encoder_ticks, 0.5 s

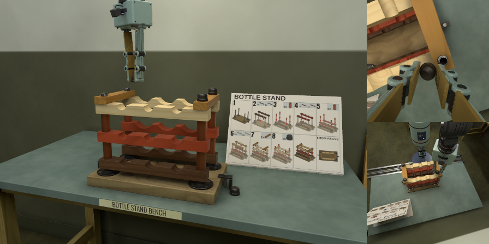R joints -1 38 98 -1 45 -150, 826 11 351, 0 -1 -100, 48 88 -1, 31. Torso joints 238. Base. Camera -90 -447 412, 93 28 -23, 29 -96 0
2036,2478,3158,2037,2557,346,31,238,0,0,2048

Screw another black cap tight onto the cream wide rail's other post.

2010,2485,3161,2044,2546,293,21,238,0,0,2048
